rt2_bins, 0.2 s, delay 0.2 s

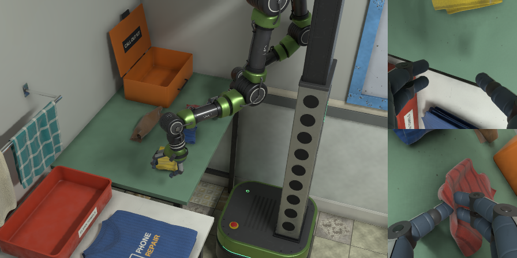R 352 -7 32, 75 18 -64, 62 -52 59, 0, tips 0 -7 142, 12 9 145, -12 10 145. L 364 510 92, 46 0 -89, -89 0 -46, 59, tips 0 38 145, 12 -37 147, -12 -38 147. Base. Camera -241 1843 1401, 27 -75 -60, -94 -35 1

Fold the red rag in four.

0 128 128 128 128 128 128 255 128 125 131 128 130 129 128 131 129 128 128 128 128 128 128 135 128 128 128 128 128 128 128 128 128 128 128 128
